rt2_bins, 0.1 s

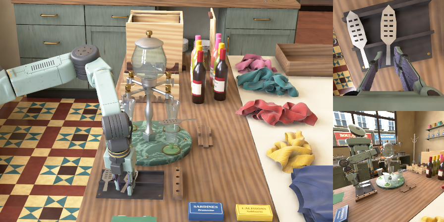R 701 -144 28, 6 27 -96, 98 -22 0, 28. Base. Camera 832 -1401 858, 0 91 -42, 100 1 2

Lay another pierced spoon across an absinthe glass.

0 128 128 128 128 128 128 255 128 128 128
